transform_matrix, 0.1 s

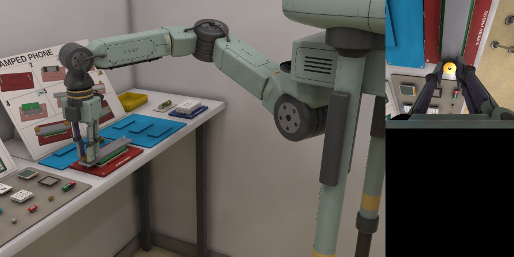R 711 245 876, 0 0 -100, -96 -30 0, 24. Base. Camera -131 837 1332, 59 -72 -37, -78 -63 -2
matrix: 0.296 -0.955 0.002 0.711 -0.955 -0.296 0.003 0.245 -0.003 -0.003 -1.000 0.876; gripper: 0.024
base: 0.000 0.000 0.000

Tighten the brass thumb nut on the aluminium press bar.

matrix: -0.105 -0.994 0.000 0.710 -0.994 0.105 0.000 0.246 0.000 0.000 -1.000 0.875; gripper: 0.020
